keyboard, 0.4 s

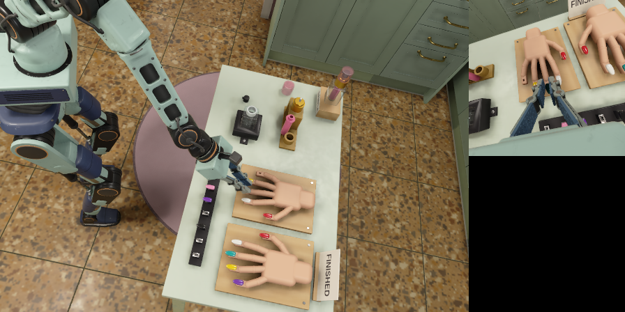R 160 961 433, 63 77 -12, -18 0 -98, 12. Camera 1021, 12 87 48, 99 -13 0

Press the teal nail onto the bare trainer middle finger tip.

> d6 f9 x12
